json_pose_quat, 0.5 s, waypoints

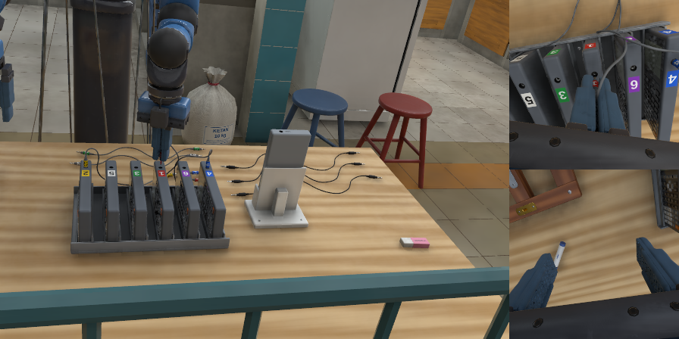R 605 -117 245, 0 0 -100, 0 100 0, 94. L 494 198 130, 0 0 -100, 21 98 0, 6. Camera 1520 210 685, -86 16 -48, 10 98 14
{"right": {"position": [0.605, -0.117, 0.245], "rotation": [0.000, 0.000, -1.000, 0.000], "gripper": 0.094}, "left": {"position": [0.494, 0.198, 0.130], "rotation": [0.003, -0.106, -0.994, -0.001], "gripper": 0.006}}

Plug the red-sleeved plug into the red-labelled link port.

{"left": {"position": [0.493, 0.199, 0.122], "rotation": [0.002, -0.106, -0.994, -0.001], "gripper": 0.000}}
